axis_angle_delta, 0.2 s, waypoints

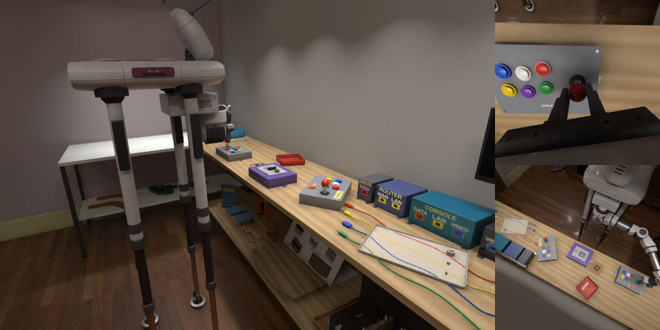R 553 595 97, -1 1 -100, -22 97 1, 31. Base. Camera -173 -1183 525, 42 85 -31, 89 -45 -3

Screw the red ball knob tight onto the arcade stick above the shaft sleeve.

position: 0.1 -0.1 0.0; rotation: -0.02 0.00 -1.00 28.8; gripper: 0.0
base: 0.0 0.0 0.0
